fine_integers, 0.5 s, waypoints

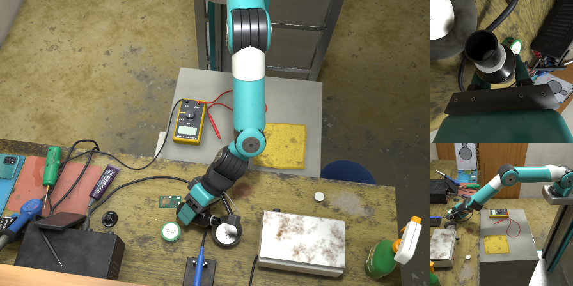R 892 -149 794, 51 -49 -71, 57 -42 71, 44. Camera 1203 -37 1814, -46 -7 -89, -12 99 -1
89237,-14930,79404,21446,10350,3474,4363

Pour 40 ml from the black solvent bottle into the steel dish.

89062,-15162,79604,19773,10594,1643,3996
